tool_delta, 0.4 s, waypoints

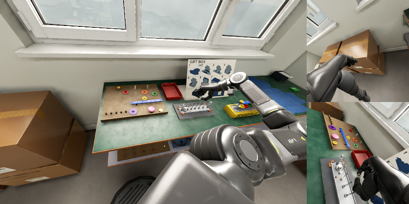R 350 445 475, -11 99 0, -83 -9 54, 1, tips 17 34 106, 19 56 108, 7 45 63, -10 42 56, -22 42 51. L -447 310 16, 0 100 0, 71 0 -70, 96, tips 15 12 123, 21 -106 124, 4 -106 125, -13 -107 122, -28 -104 102. Base. Head -46 41. Camera 559, 7 73 68, 99 -10 0

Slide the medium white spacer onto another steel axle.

R498494506500500500499t501505498i501495497m500500500r500500501l500500500 L500500500500500500500 B500500500
